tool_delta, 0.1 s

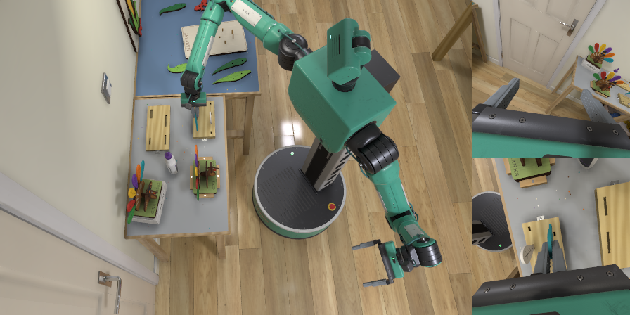R -171 1589 891, 2 97 -25, -100 1 -5, 5. L 429 1331 177, -88 45 -14, -25 -19 95, 110. Base. Camera 1734, 1 92 39, 100 -1 0

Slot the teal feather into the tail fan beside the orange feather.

R516499507500517500495 L500500500500500500500 B500500500
